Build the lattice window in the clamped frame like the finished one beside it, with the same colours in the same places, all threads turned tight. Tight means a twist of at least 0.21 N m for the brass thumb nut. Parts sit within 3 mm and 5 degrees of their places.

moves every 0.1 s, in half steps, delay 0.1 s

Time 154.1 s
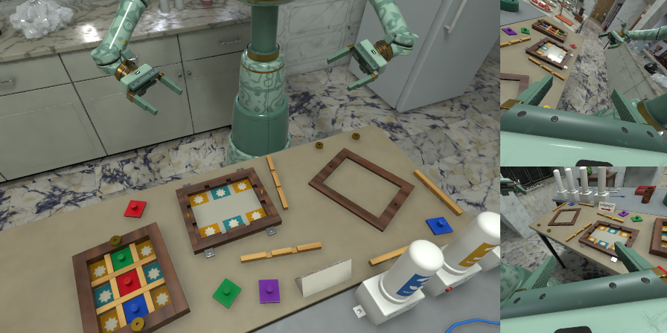C548 R441634435582539457456494410110e424568508 L568627461411531467459474587110e598572537

hold
B501499497
B505498491
B511496482
B516493473
B521491464
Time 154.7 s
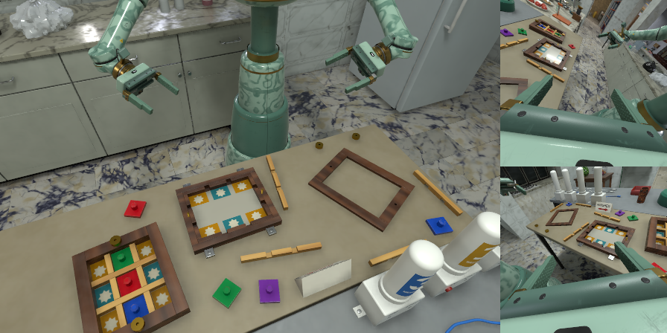C548 R437634435580539454453494412110e423568508 L565626456410531471462474589110e598572533

B525489457
B528487451
B530486447
B531485444
B532485443
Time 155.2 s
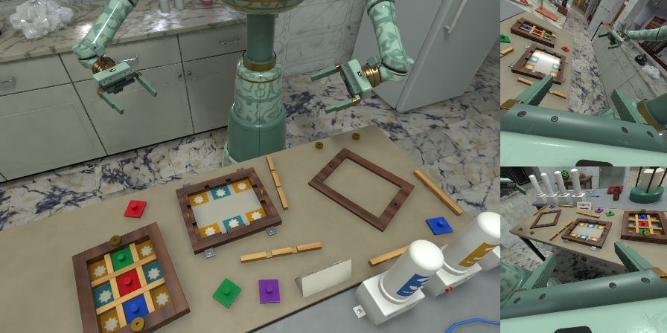C548 R418634434571539441438494422110e417568509 L547627432406531487478474594110e594572504

B532485443
B532485445
B530486447
B527487452
B524489458
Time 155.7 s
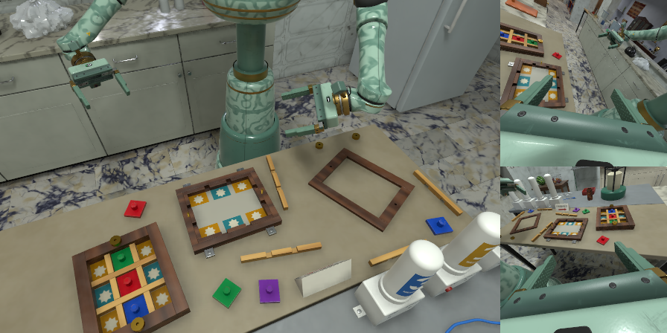C548 R395634438557539428423495437110e409568511 L521627409405531507498474596110e581572469

B520491466
B515494474
B510496483
B504498492
R502498502
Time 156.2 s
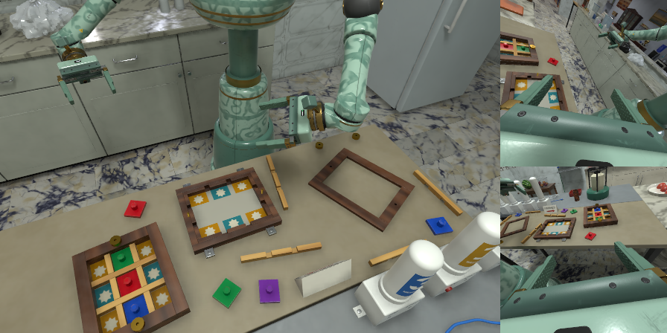C548 R384634441549539422417495445110e406568513 L506627400407532517508474596110e571572451

hold
hold
hold
hold
hold
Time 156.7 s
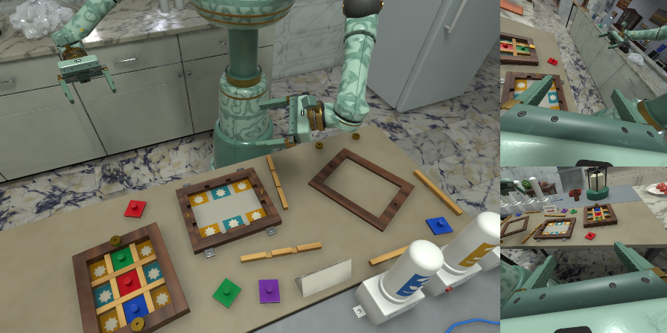C548 R384634442549539422417494445110e405568514 L506627400407531517508474596110e571572451

hold
hold
hold
hold
Re501506508 L500498500e504506504
Le507512507
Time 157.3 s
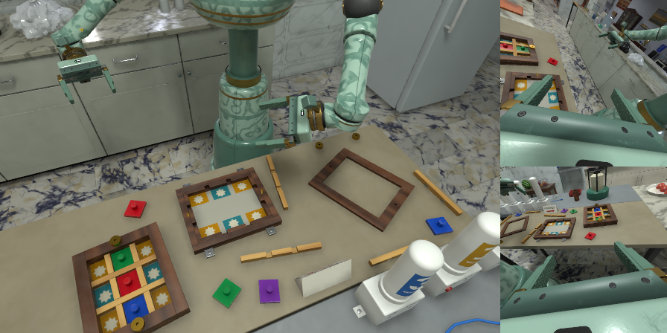C548 R384634442549539422417494445110e405568514 L506627400407531517508474596110e571572451

R500498502
Re505514515 Le509514507
Re504518517 Le511518507
R500500500e504522519 Le513522509
R498498500e502520520 Le513522507
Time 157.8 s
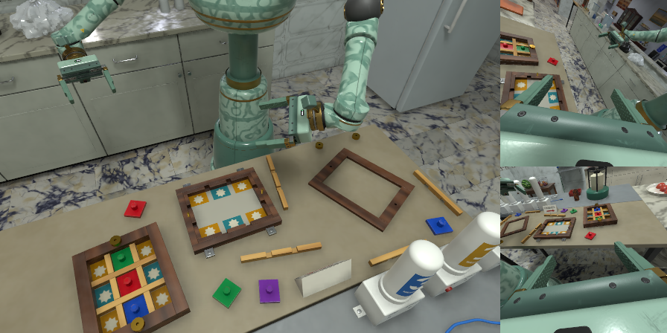C548 R384634442549539422417495445110e406572517 L506627400407532517508474596110e573575453

Re502522520 Le513524507
Re504522521 Le513524507
R498498500e502524522 Le513526507
Re502526522 L500498500e515528508
Re502528524 Le517530508
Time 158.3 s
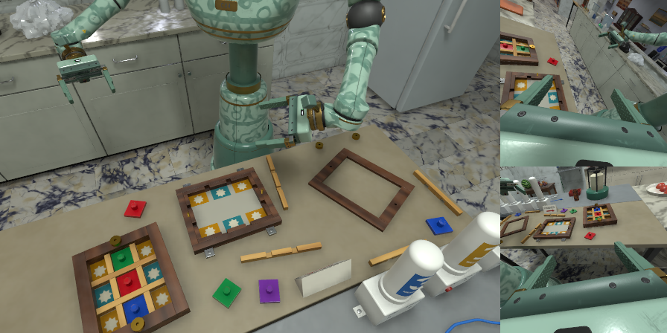C548 R384634442549539422417495445110e407578523 L506627400407532517508474596110e577582455

R498500502e500528524 Le518532506
R498500500500502500500e500528524 Le518532504
R498498500e498528524 Le518532504
Re498530522 L500498502e518534504
Re496530520 Le518534502
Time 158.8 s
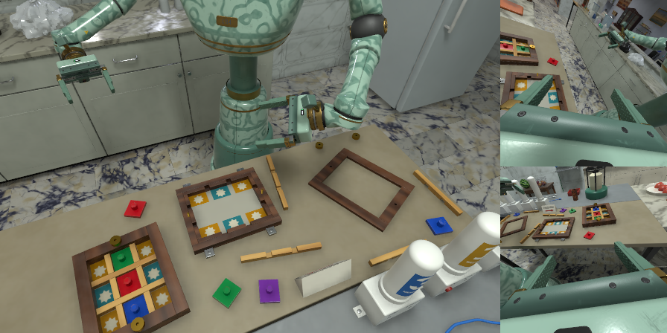C548 R384634442549539422417495445110e406586529 L506626400407532517508474596110e581591457

R498498500e494530519 Le516534500
R498498500e494528519 Le516534500
R498500500498500500500e494528519 Le516534498
Re494528518 Le517532496
Re492528517 Le517532496
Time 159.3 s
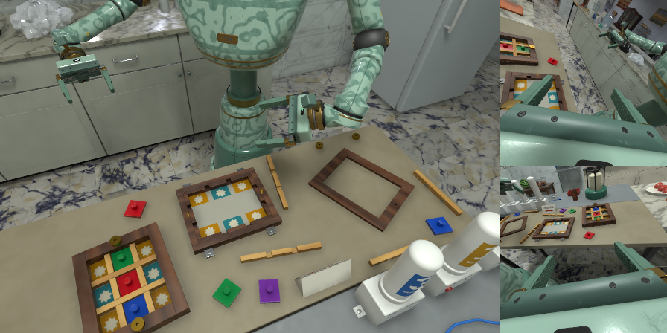C548 R384634442549539422417495445110e405593534 L506626400407532517508474596110e586600457

Re492526515 Le517532494
R500500502e492526515 Le515532493
R498498500e493526513 L500498502e515532493
R498498500500500500500e491526513 Le515532493
Re491526513 Le515532491
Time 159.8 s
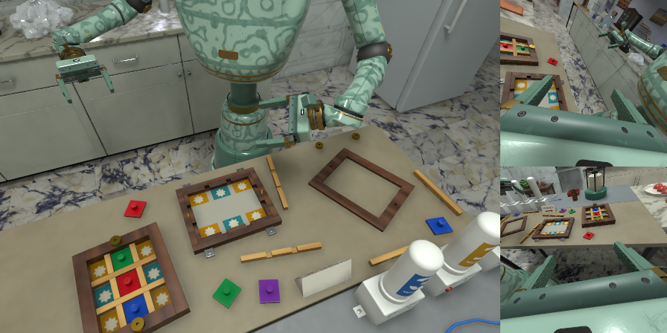C548 R384634442549539422417495445110e403601538 L506626400407532516508474596110e591608455

Re493526513 Le513532489
R498500500e491526511 L500500500e513532487
Re491524511 Le513532487
Re491524511 Le513530487
R500498500498500500500e493524509 Le514530485
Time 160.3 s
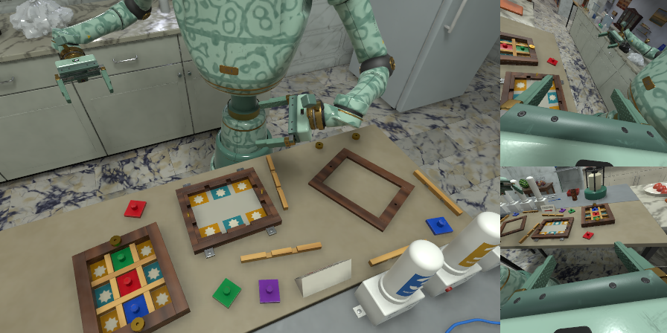C548 R384634442549539422417495445110e400608542 L506626400407532516508474596110e595617453

Re493524509 Le512530485
Re491524509 Le512530485
Re491524507 Le512530483
R498500500e491524507 L500500502e512530483
R498500500500500500500e491524505 Le512530483
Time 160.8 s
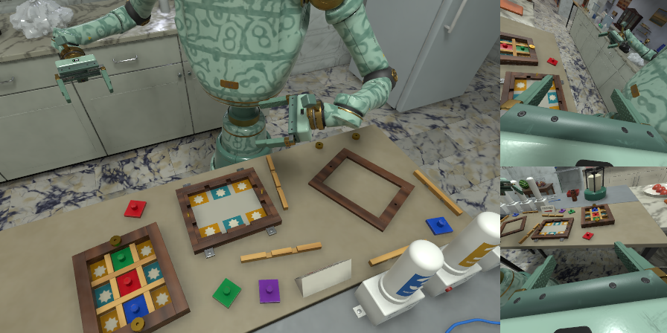C548 R384634442550539422417495445110e397614544 L506626400407532516508474596110e598625449

Re493520505 Le510526483
Re496518504 L500500500e508520485
Re496514504 Le505518486
Re496514504 Le505516488
Re498512502 Le505514490
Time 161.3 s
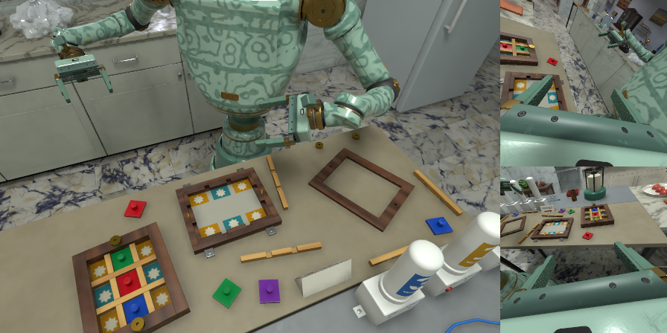C548 R384634442550539422417495444110e395619545 L506626400407532516508474596110e601631444

Re498510502 Le505512490
Re498510502 L500502502e503510492
Le501510494
hold
Re500504502 L500500500e503504494
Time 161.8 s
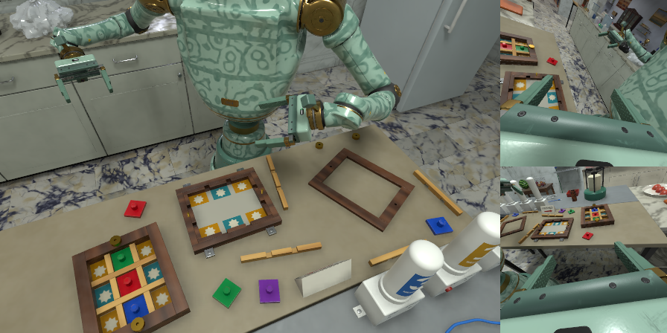C548 R384634442550539422417495444110e394622545 L506627400407532516508474596110e602634442

hold
R500500500500502500500
hold
hold
R508504499495490510460 L499508506496508498460e507488487
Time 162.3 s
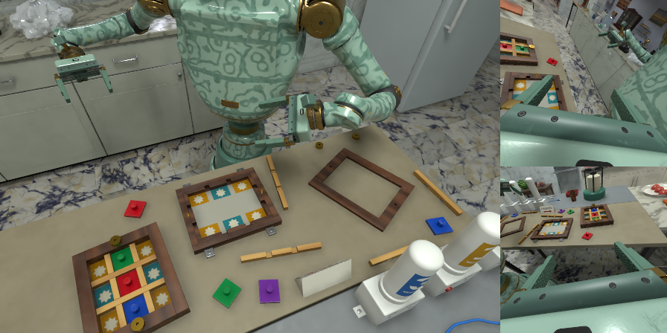C548 R384634442549539422417495445110e394622546 L506626400407532516508474596110e603635442

R519506496490480519460 L497514512490518495460e515474471
R523506494488476521460 L497518514487524493460e516468463
R522504496488476521480 L499520514485526492464e512470463
R522506498488476521500 L503522514483528492500
R524506496486474523500 L505524513481530492500
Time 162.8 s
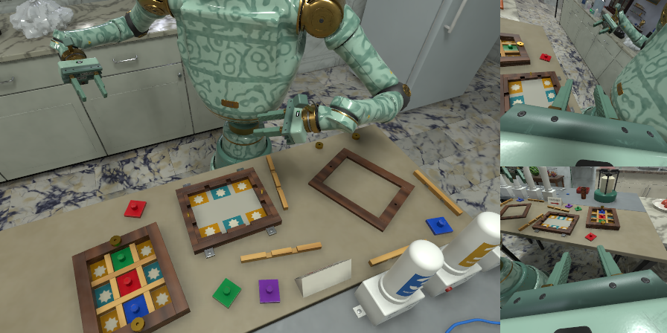C548 R388635441555540427428478434050e393624543 L506630403412538528523482596034e605629435

R524506496484472522500 L505524509479530492500
R522506498484472522500 L506524505479530494500
R520506498484474522500 L508524503479530494500
R522506498484474522500 L510524501479530494500
R520506500484474522500 L510524497478530496500e481504474
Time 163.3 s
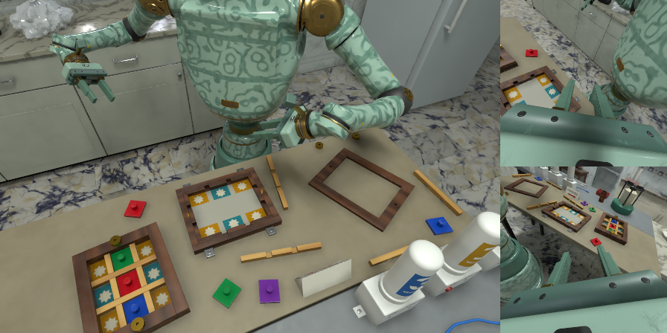C548 R394637440564542435454454424050e392627539 L507637405425550543548498588034e603627426

R520506500484474522500 L511524493478532496500e479506474
R518506498482474522500 L511524491478532496500
R518506498482474520500e500516482 L511522489478530498500
R518506500482474520500 L512522485478530498500
R516506500480474520500 L512522483478530498500
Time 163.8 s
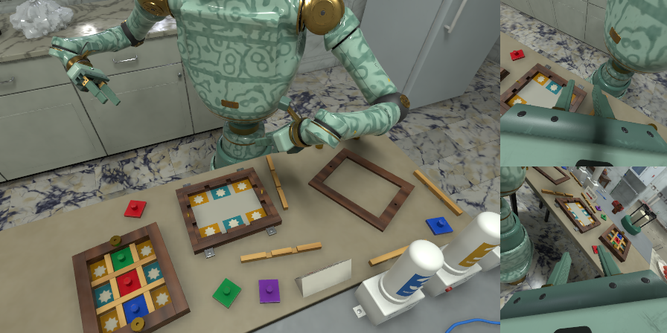C548 R399639440570545444484434426050e390630535 L510643403440562551571512569034e597627419

R516508500480474520500 L512522481478530498500
R516508502480474520500 L512522479478530500500
R514506501480474520500 L512520477478532500500
R514506499480474520500 L513520475478532498500e476502479
R512508499480474518500 L511518471480530498500
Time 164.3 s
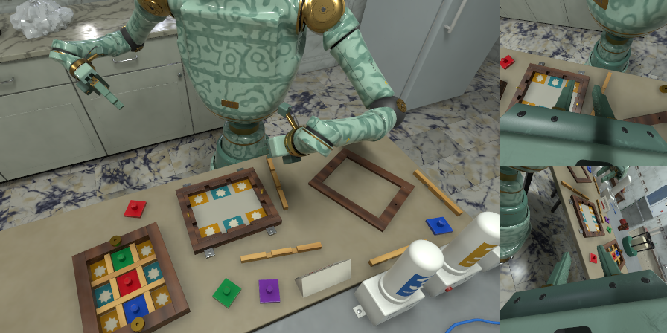C548 R404640440574548453514421441050e390633531 L513649398456573552588523541034e593626413

R512508499480474518500e502514480 L511518471480532500500
R512506499480474518500 L511518469480532500500
R512506499480474518500 L511518469482532498500
R510508499478474518500 L510516465482532498500e482486476
R510508499478474518500 L508514465482532500500e484484476
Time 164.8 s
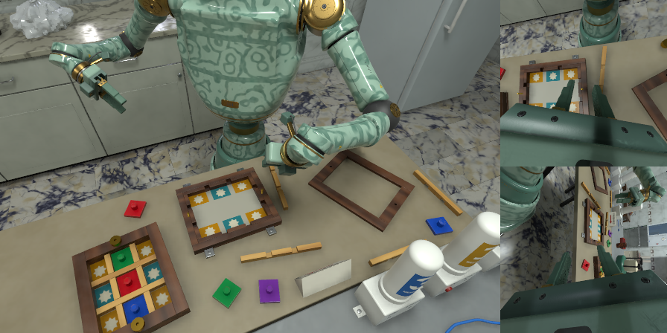C548 R407643440576553461540416464050e389636526 L516655390472583549596527509034e586625407

R510506499478474518500 L510514463482534498500e487480475
R510506501478474518500 L510514463482534498500e484482476
R508508499478474518500 L508512461484534498500e484480476
R508508499478474516500 L508510461484532496500e482482478
R508508499478474516500 L508510459484534496500e480482478
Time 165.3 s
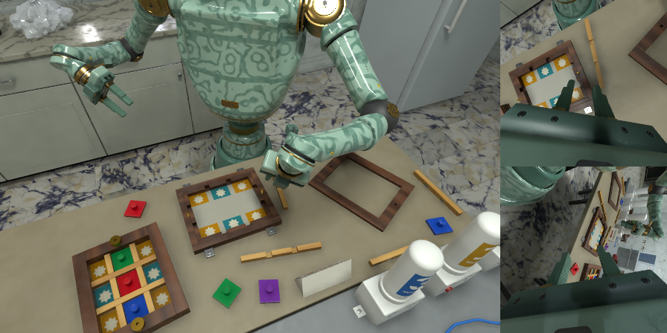C548 R409645440575557468559419494050e390638521 L519659379488590542593525474034e582620400

R506508499478474516500 L508510461486534497500e478484480
R506506497478472518500 L506508458488534495500e478482480
R506506497480474516500 L506508458488534495500e476484479
R504508496478474516500 L506506456488536495500e476482481
R504508498478472516500 L506506456491536493500e474486483
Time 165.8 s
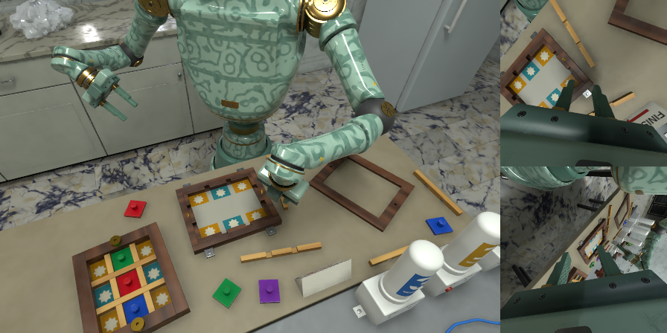C548 R411647439574562474568431526050e390641517 L521661368504594533580517443034e576616394

R504508498478472516500 L506506458491534491500e472488483
R502508496478472516500 L504508460493534491500e471488485
R503506494478474516500e495500489 L504506458493534491500e469486485
R503506494478474514500 L504506458495534489500e467488487
R502508496478472514500 L504510462497534490500e465490488
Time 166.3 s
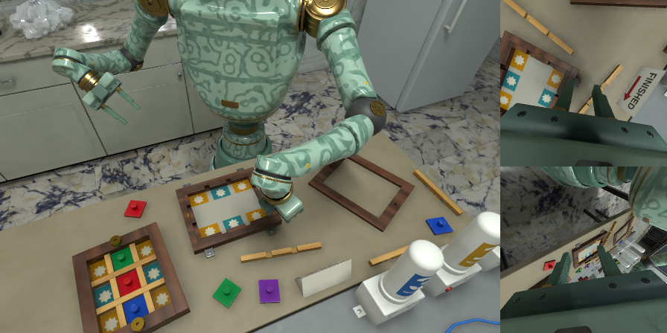C548 R412649438570568479565450557050e390642513 L522663356520596522558507419034e568612390

R501508494478472516500e495498489 L504514462497534488500e463494490
R501508494478472516500e487494493 L502522462497534488500
R501506494480472514500e491498491 L502530464499532488500
R501506494480472514500e491496491 L503542472501526488500
R499506492478472516500 L502552480501520490500
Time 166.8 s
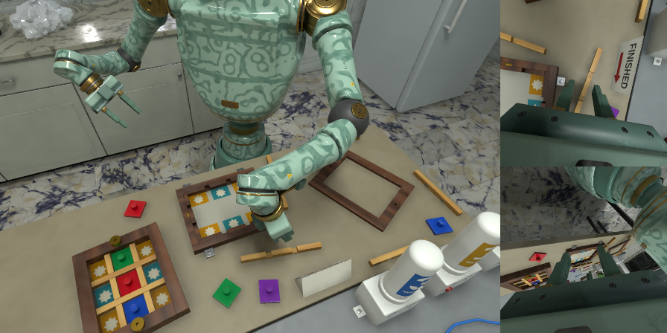C548 R412652436566573483552472581050e389642510 L523669346536593512530501405034e557612388

R499506492478472516500 L501552490499512494500
R501506492478472514500 L501540494498506498500
R499506492480472514500e495498489 L500524498
R499506492480472516500e491494491
R497506490480470516500
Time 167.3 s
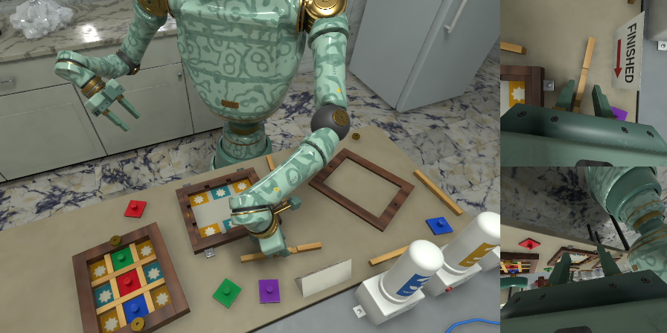C548 R412654434560578484530495595050e388642506 L524680342542590509520501402034e549617390

R497504490480470514500
R497504490480472514500e495500489
R497504488480472516500e497500490
R497504488480470516500e501502486
R497504488480470516500e497498488
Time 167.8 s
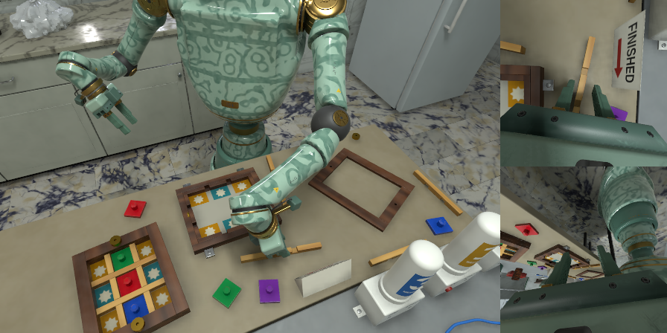C548 R411655431553583485502516599050e387642503 L524680343542590509520500402034e549617390

R497504488482470514500
R495504487482472514500e497500488
R495504485482472516500e497500488
R495502485482470516500
R496502483482470516500
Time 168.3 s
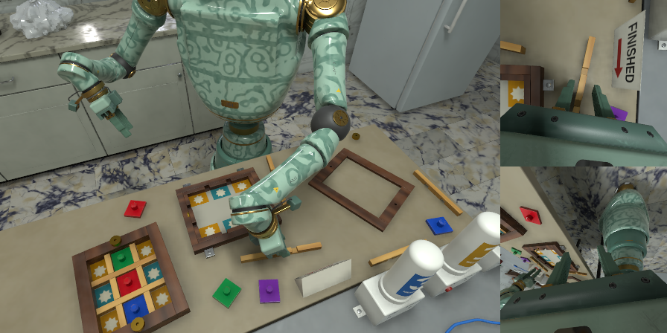C548 R410657427546588484472532591050e387642499 L524680343542591509520500402034e549618390

R496502483482470516500e501500488
R496500483482470518500e499498488
R494500483484470518500e497498488
R494500481484470516500e497500488
R494500481484472516500e503504486
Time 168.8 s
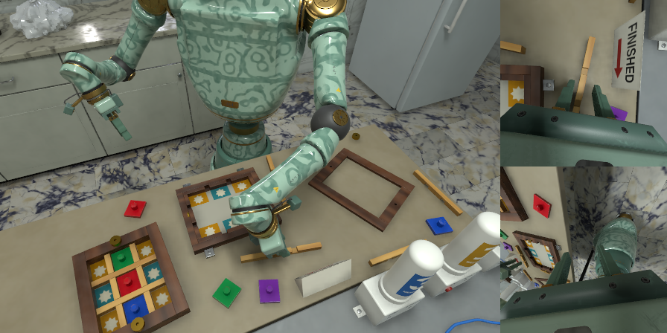C548 R409657422536591481442538572050e387643495 L524680343542591509520500402034e549617390

R494500481484472518500e508506485
R494498479484470518500e501502486
R496498479484470518500e503502486
R494498479484470518500e514508483
R494496477486470521500e514510483
